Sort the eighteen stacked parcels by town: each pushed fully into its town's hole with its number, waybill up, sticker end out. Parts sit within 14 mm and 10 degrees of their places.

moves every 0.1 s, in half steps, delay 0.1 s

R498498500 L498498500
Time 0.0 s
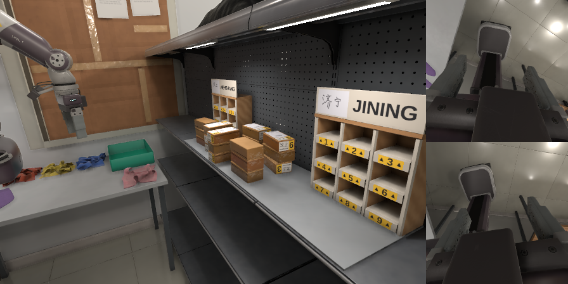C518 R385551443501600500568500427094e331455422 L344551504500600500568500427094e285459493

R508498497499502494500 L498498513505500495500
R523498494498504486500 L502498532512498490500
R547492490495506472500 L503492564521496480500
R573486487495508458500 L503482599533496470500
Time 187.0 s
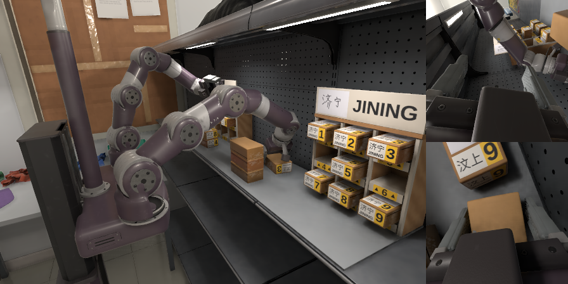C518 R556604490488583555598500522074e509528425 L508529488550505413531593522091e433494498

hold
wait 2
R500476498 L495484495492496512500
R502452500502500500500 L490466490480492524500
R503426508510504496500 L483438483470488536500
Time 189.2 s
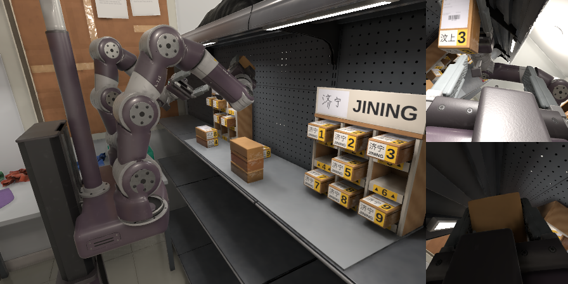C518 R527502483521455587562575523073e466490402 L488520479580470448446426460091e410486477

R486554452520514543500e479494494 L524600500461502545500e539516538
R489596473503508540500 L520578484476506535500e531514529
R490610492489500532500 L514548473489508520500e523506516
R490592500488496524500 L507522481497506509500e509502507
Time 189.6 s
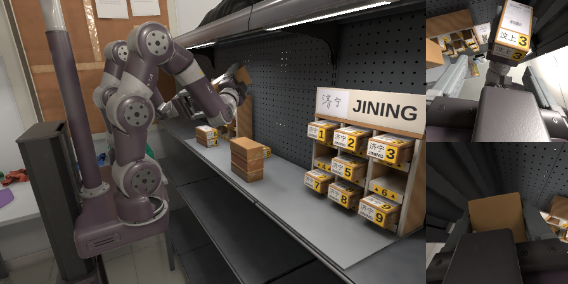C518 R525518476539460583540588523073e465490402 L492537477584480450466408480091e417489484

R488562500491496518500
R490530502
hold
hold
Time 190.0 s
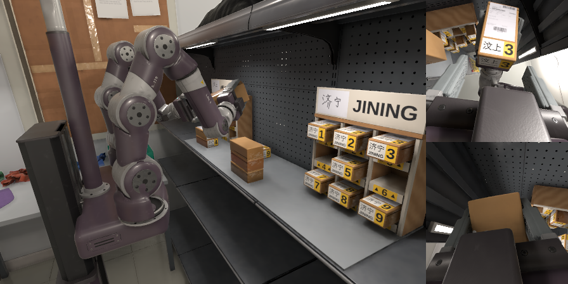C518 R523527476541467585533592520073e467491404 L492538476584481449467408480091e418489484

R500498498
hold
hold
L509498494
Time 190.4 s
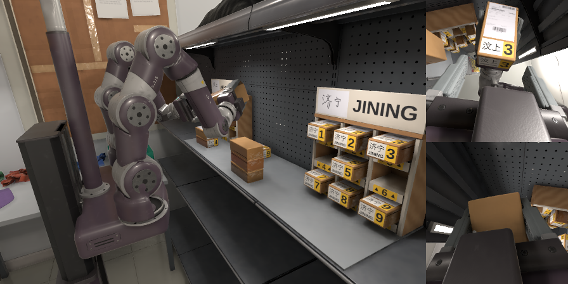C518 R523527476541467585533592520073e467491404 L492538476584481449467408480091e418489484

L521496490498502500500
L529494483
L535492478
L535490478
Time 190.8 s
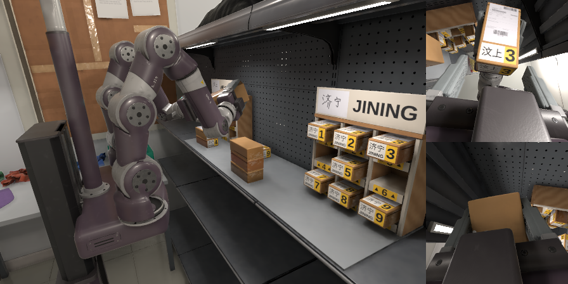C518 R523527476541467585533592520073e467491404 L499537473583481448467407481091e420489484

L531490478
L523492482
L514494487
hold
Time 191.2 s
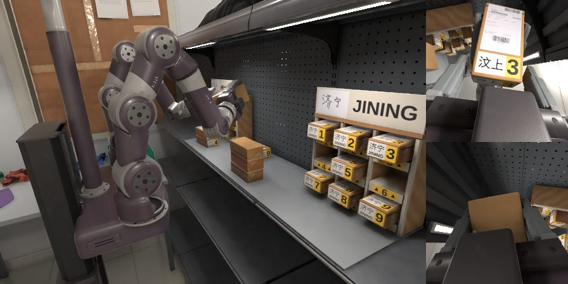C518 R523527476541467585533592520073e467491404 L505536469583481448467407481091e422489483

L500498498
hold
hold
L498498498500500500479
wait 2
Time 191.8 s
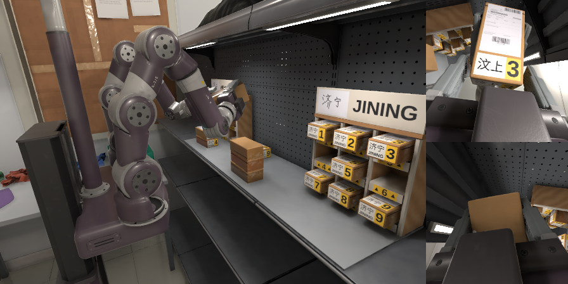C518 R523527476541467585533592520073e467491404 L505536469584481448468407481073e422489483

hold
hold
L498498498500500500496
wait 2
R498498498500500500518
hold
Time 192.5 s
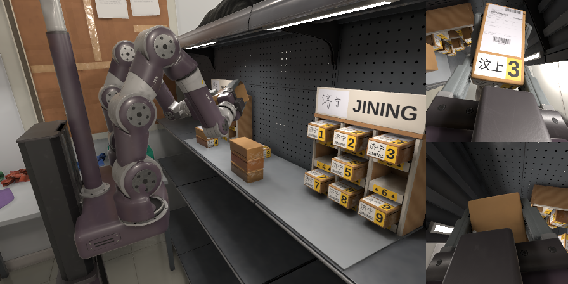C518 R523527476541467585533592520075e467491403 L505536469584481449468407481073e422489483

hold
hold
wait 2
R491504483
R484510466
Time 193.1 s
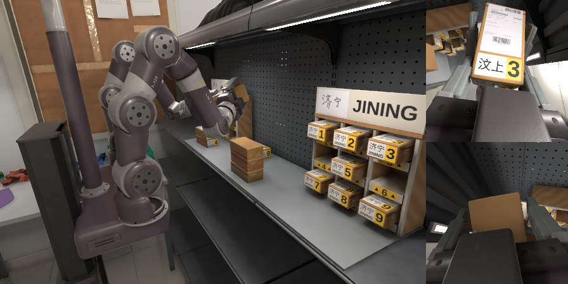C518 R523528475541467585533592520091e467491403 L505536469584482448468407481073e422489483

R478514453
R473516450 L498498500502500500500
R475516452e491504483 L498506513513494504500e500498500
R479512461e494502489 L499518531524488508500e474494492
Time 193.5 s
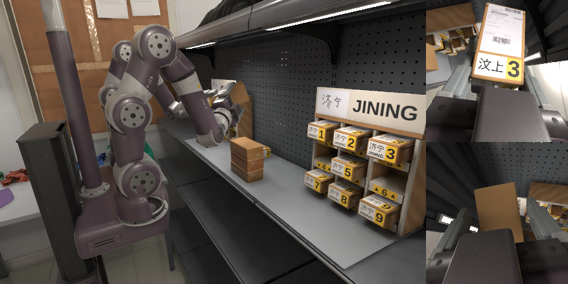C518 R518531465541467585533592520091e465491399 L505536470585485449469408477073e421489483

R486506478e497502492 L495532556539480516500e456492483
L494542582555472523500
L487546602563468526500
L481546613564468529500
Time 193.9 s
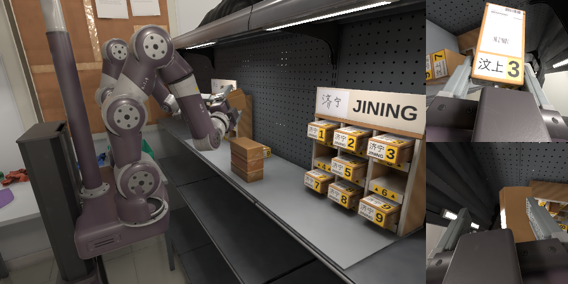C518 R517532462541467585533592520091e465491398 L503545487593514465490420441073e412487479

L472540621562468532500
R500500498 L465536626565470533500
L458530633563470536500
L455518638563470536500
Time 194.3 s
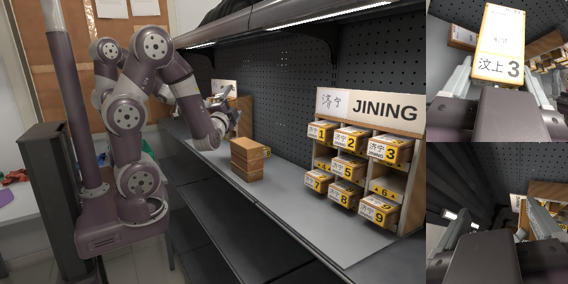C518 R517532462541467585533592520091e465491398 L496554514589546499522457413073e406486474

L460508635556474533500
L473502624550478530500
L498498594536484520500
L518494556522494510500
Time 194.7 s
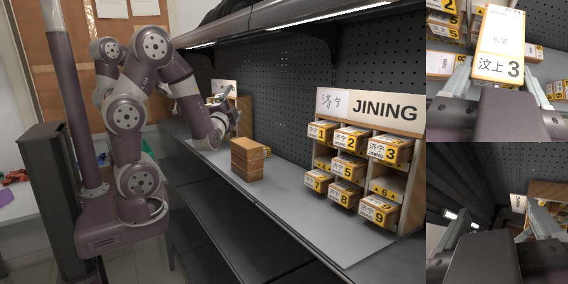C518 R517532462541467585533592520091e465491398 L491555539575559531541495409073e409486476

L517494526
hold
hold
hold
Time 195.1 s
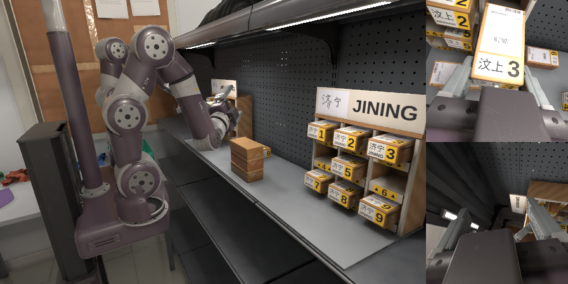C518 R517532462541467585533592520091e465491398 L493555543574559533541500409073e411486479

hold
hold
R500500500
L502496498
hold
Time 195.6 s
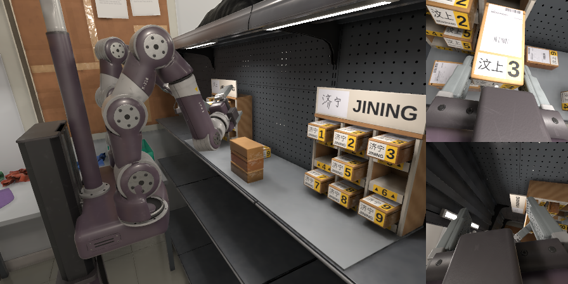C518 R517533462541467585533592520091e465491398 L494555543574559533541499409073e411486479

hold
hold
L507496503
L518496509
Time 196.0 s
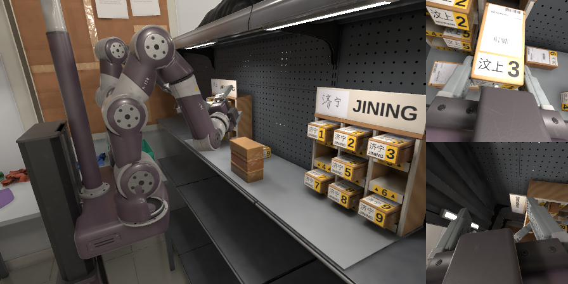C518 R517532462541467585533592520091e465491398 L494555543574559533541499409073e411486479

L526498512
L533496515
L540496517
L548496518
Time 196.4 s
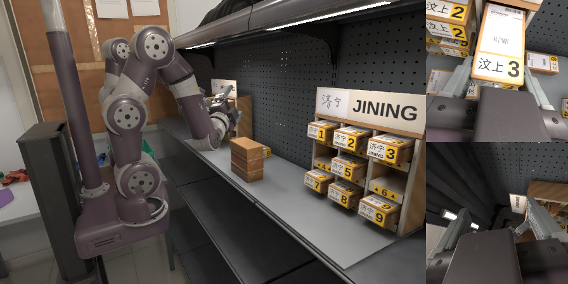C518 R517533462541467585533592520091e465491398 L502555546574559533541499409073e416487484

L552496519
L554494521
L548496518
L539500516
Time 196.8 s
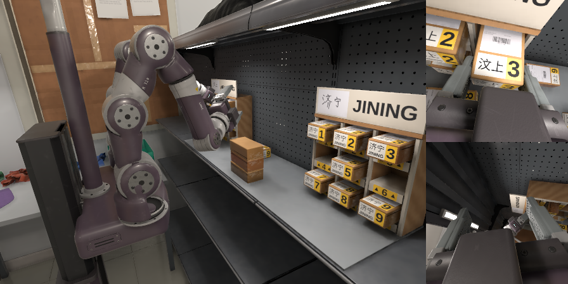C518 R517533462541467585533592520091e465491398 L513555551574559533541499409073e425489491

L526498512
L515496505
L506496501
hold
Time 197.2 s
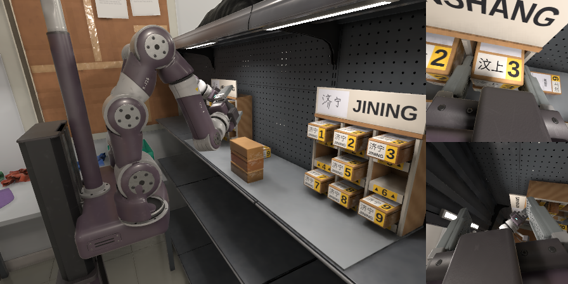C518 R517533462541467585533592520091e465491398 L518556553574559533541499409073e428490493

L498496498500500498500
hold
hold
hold
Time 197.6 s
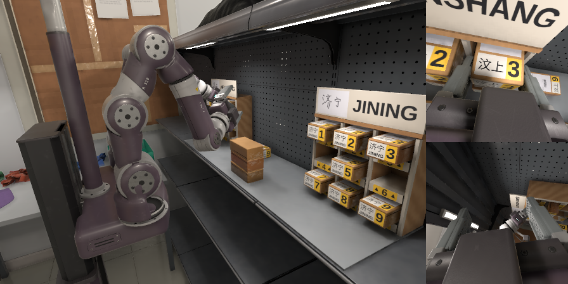C518 R517533462541467585533592520091e465491398 L518556553574559533541499409073e428490493

hold
hold
L495494497
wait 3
L500496498502500500510
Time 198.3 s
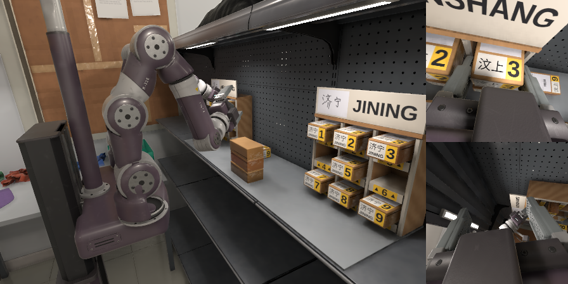C518 R517533462541467585533592520091e465491398 L518555553574559533541499409073e428490493

L500496498502500500507
L498498498
hold
hold
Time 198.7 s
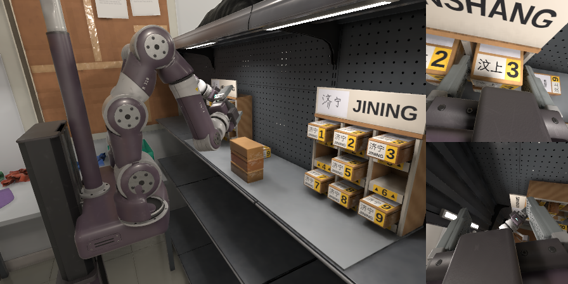C518 R517533462541467585533592520091e465491398 L518555553574558533541500409083e428490493

hold
hold
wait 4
L498500498
hold
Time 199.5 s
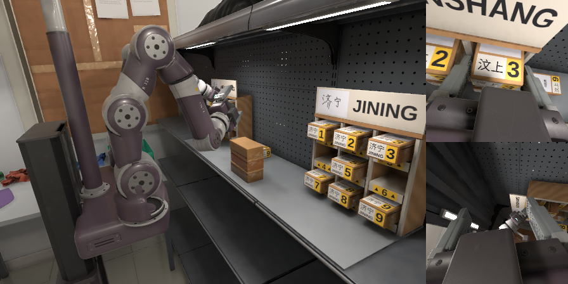C518 R517533462541467585533592520091e465491398 L518555553574558533541500409080e428490493

hold
hold
L478498488
L456498479
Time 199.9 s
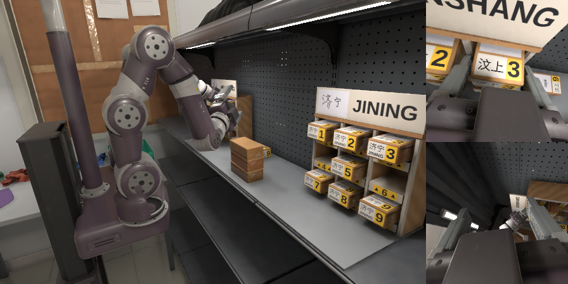C518 R517533462541467585533592520091e465491398 L517556553574558533541500409080e427490492

L438496472498498500500
L436494471493494495500
L457478477476482476500
L482456489456468457500
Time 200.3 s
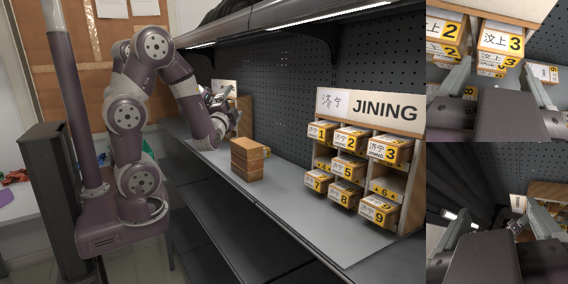C518 R517532462541467585533592520091e465491398 L505554547575557534544494411080e417487485

L501442506446460444500
L512438522445456439500
L512436532446454436500
L509436539446454436500
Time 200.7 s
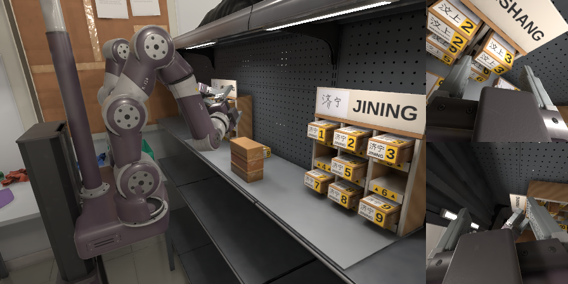C518 R517533462541467585533592520091e465491398 L506542550584537540554441440080e415487483

L503442542448456436500
L498446545448456434500
L492454548450456434500
L487460551450456434500
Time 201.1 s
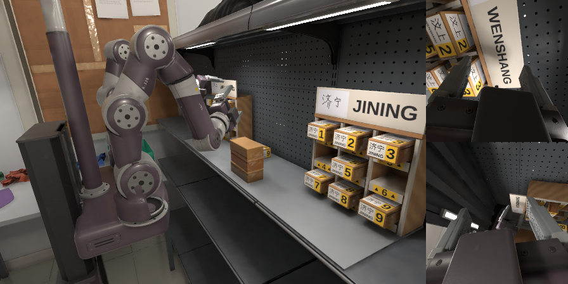C518 R517533462541467585533592520091e465491398 L507531559580516557528405486080e417488484

L481468552452456433500
L478478550454456435500
L472486548456454435500
L465494547458452434500
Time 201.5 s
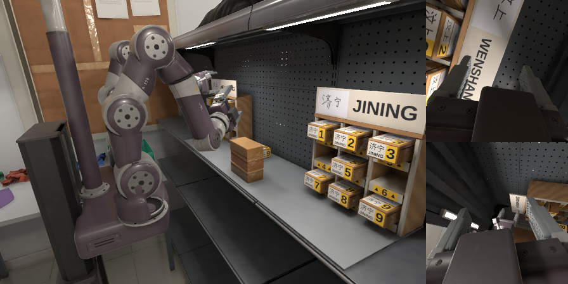C518 R517533462541467585533592520091e465491398 L503525571563504578477405523080e421489486

L459508544461450438500
L454518536461448440500
L446532528464446443500
L441544520462444448500
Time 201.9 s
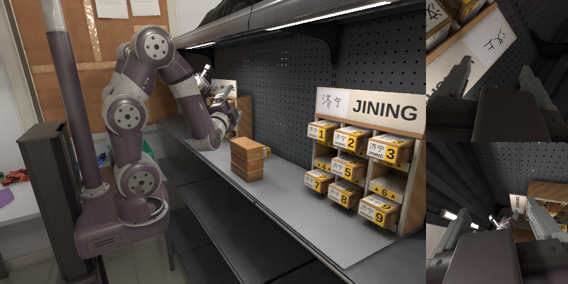C518 R517533462541467585533592520091e465491398 L494527580532508594429436530080e426490489

L441556508464442454500
L443566498462442458500
L449576485461444462500
L456584471459444464500
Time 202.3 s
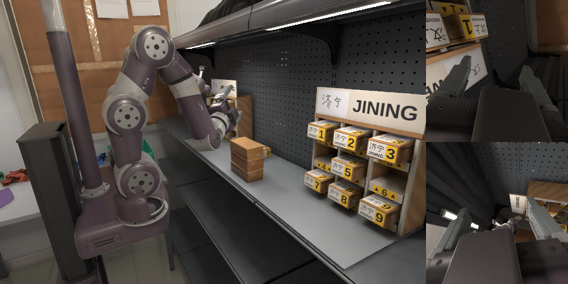C518 R517533462541467585533592520091e465491398 L481541581498530595404471507080e432492492

L462592458456444471500
L464598447455444477500
L467600437454446482500
L478598431452452482500
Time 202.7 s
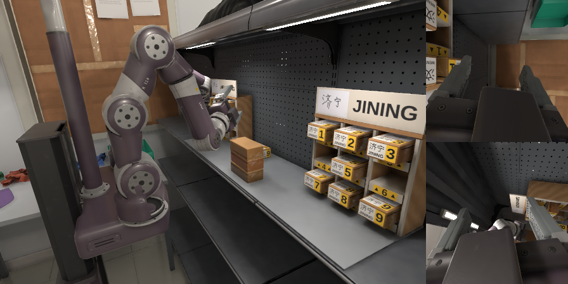C518 R517533462541467585533592520091e465491398 L473561572471560574405488472080e439496496

L524576453461466476500
L568550482474478470500
L570532506487488474500
L545522516497496484500
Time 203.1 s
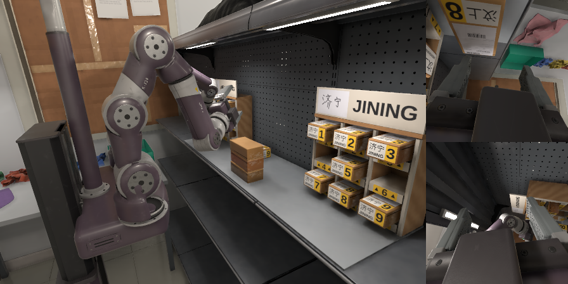C518 R517533462541467585533592520091e465491398 L481576564470581550412496453080e447501501

R498498498 L520510513501500492500
L503500506
hold
L498498498500500500500
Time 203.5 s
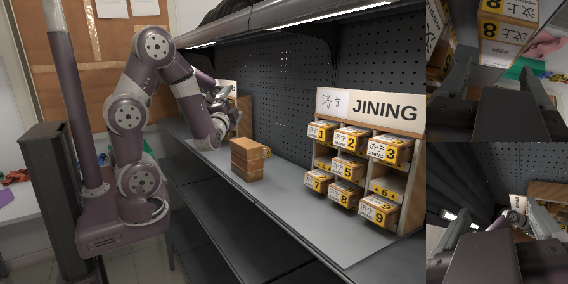C518 R517533462541467585533592520091e465491398 L485578566473583549412500452080e448503502

hold
L500500500
L497510505
L492522512
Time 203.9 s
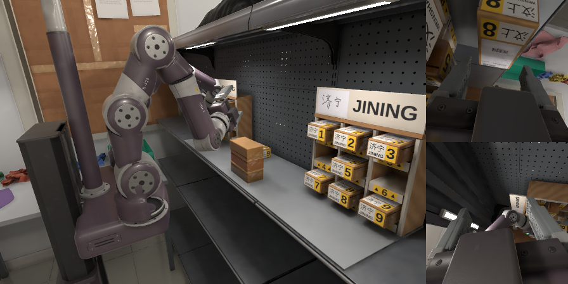C518 R517533462541467585533592520091e465491398 L485579566473583549412500452080e448503503

L485536519
L484542525
L484544527
L486542525
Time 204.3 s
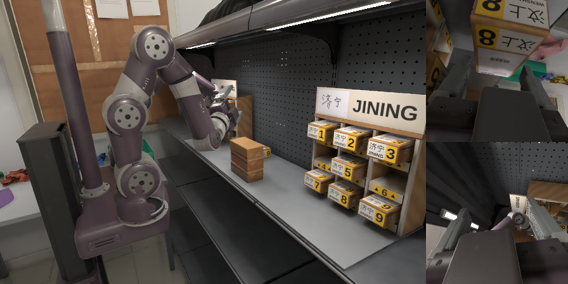C518 R517533462541467585533592520091e465491398 L483587571473583549412500452080e450507507

L487530517
L490518510500502500500
L494508503
hold
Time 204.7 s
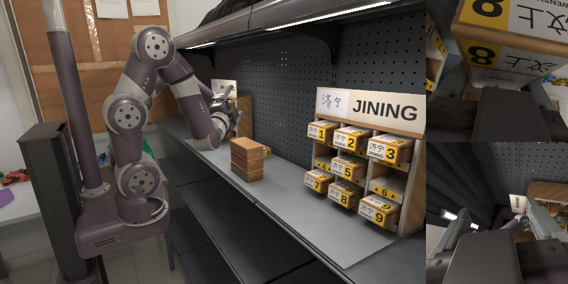C518 R517533463541467585533592520091e465491398 L481593575473583549412500453080e450509510

hold
hold
L498496498500500500490
hold
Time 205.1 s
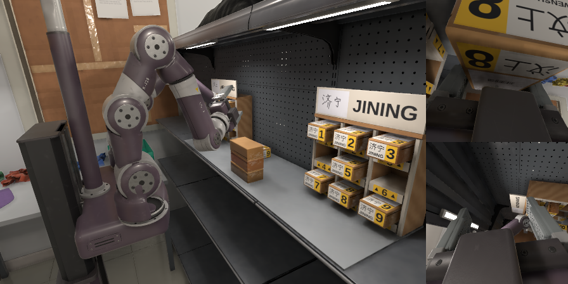C518 R517533462541467585533592520091e465491398 L481593575473583549412500453074e450509510

hold
L500498498
L500498498500500498496
hold
L498498498500500500500
hold
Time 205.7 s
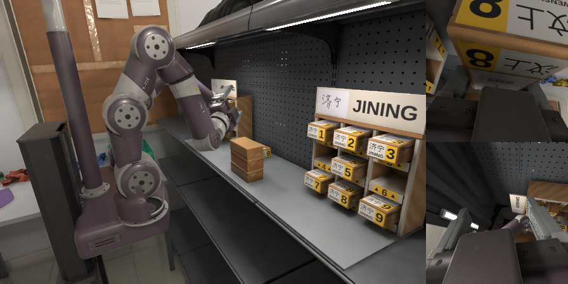C518 R517533462541467585533592520091e465491398 L481593575474583549412500453073e450509510

hold
L500476498
L499458492
L497464470495502495500
